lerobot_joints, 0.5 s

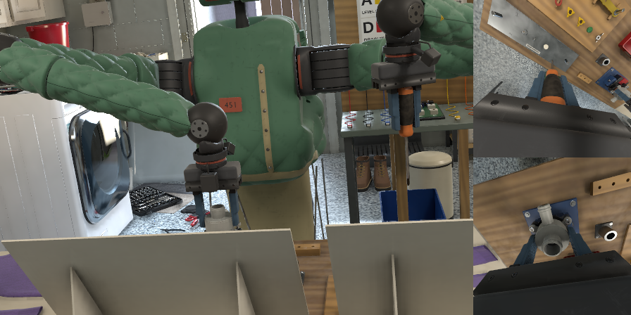R joints 112 29 -114 117 -80 70 85, 641 -11 108, 0 0 -100, 4 100 0, 59. L joints 99 69 -79 120 102 -104 70, 624 380 281, 0 0 -100, 30 -95 0, 29. Torso joints 631. Camera 1869 259 584, -95 -17 -27, -14 98 -12
{"right_j1.pos": 111.5, "right_j2.pos": 29.2, "right_j3.pos": -114.3, "right_j4.pos": 117.4, "right_j5.pos": -79.5, "right_j6.pos": 69.6, "right_j7.pos": 84.9, "right_grip.pos": 54, "left_j1.pos": 98.7, "left_j2.pos": 69.5, "left_j3.pos": -79.1, "left_j4.pos": 120.1, "left_j5.pos": 101.7, "left_j6.pos": -104.5, "left_j7.pos": 70.1, "left_grip.pos": 26, "t1.pos": 631.1}

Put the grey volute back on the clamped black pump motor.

{"right_j1.pos": 111.4, "right_j2.pos": 29.1, "right_j3.pos": -114.2, "right_j4.pos": 117.0, "right_j5.pos": -79.3, "right_j6.pos": 69.8, "right_j7.pos": 84.6, "right_grip.pos": 45, "left_j1.pos": 98.7, "left_j2.pos": 69.4, "left_j3.pos": -79.1, "left_j4.pos": 120.1, "left_j5.pos": 101.7, "left_j6.pos": -104.5, "left_j7.pos": 70.0, "left_grip.pos": 0, "t1.pos": 631.1}
